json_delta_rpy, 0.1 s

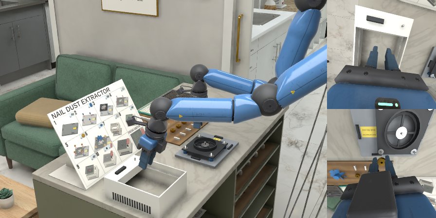R 468 -297 96, 0 0 -100, 49 87 0, 22. L 716 34 131, 24 -20 -95, -64 -77 1, 24. Base. Camera 803 1247 864, -11 -91 -40, -99 13 -2

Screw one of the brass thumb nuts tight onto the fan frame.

{"right": {"position": {"x": -1.1, "y": 0.7, "z": 0.6}, "rotation": {"roll": 0.0, "pitch": 0.1, "yaw": 0.9}, "grip": 0.12}}
